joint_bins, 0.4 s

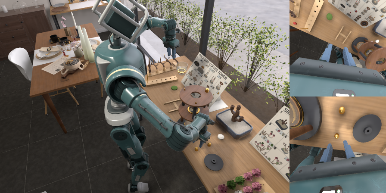R joints 64 51 -100 96 -111 63 14, 416 -261 84, 0 0 -100, 60 -80 0, 36. L joints 95 58 -76 129 -82 103 100, 355 217 413, 9 4 -100, 48 -88 1, 36. Torso joints 495. Base. Camera 97 -899 1053, 4 75 -66, 99 -11 -7

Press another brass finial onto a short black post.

126 123 127 121 127 126 125 84 126 198 143 145 148 137 78 83 128 128 128 128
